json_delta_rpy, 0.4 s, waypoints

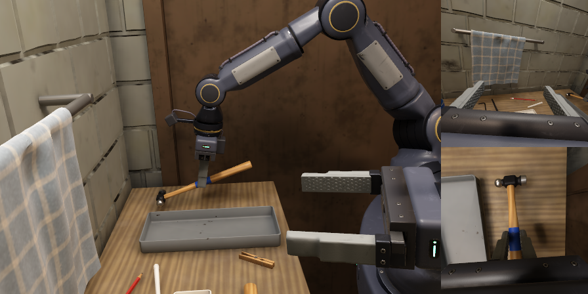R 550 -8 72, 15 6 -99, 41 -91 0, 20. L 211 424 270, 99 10 -7, 10 -99 4, 110. Camera 143 786 468, 38 -86 -33, -92 -39 -5

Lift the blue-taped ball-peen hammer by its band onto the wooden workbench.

{"right": {"position": {"x": -17.7, "y": -7.7, "z": -42.3}, "rotation": {"roll": 3.3, "pitch": -7.2, "yaw": -0.2}, "grip": 0.00}, "left": {"position": {"x": -0.6, "y": -0.3, "z": 0.2}, "rotation": {"roll": 0.0, "pitch": -0.1, "yaw": 0.0}}}
